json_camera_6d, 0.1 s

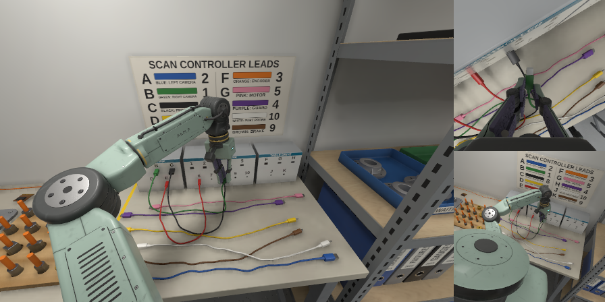R -7 93 629, 11 87 48, 91 10 -40, 14. Base. Camera 490, 0 -87 -49
{"arm": {"position": [-0.007, 0.093, 0.629], "rotation": [0.393, -0.483, 0.782, 0.912, 0.099, -0.398], "gripper": 0.014}, "base": [0.000, 0.000, 0.000]}

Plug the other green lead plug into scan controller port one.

{"arm": {"position": [-0.056, 0.089, 0.617], "rotation": [0.140, -0.513, 0.847, 0.973, -0.090, -0.215], "gripper": 0.000}, "base": [0.000, 0.000, 0.000]}
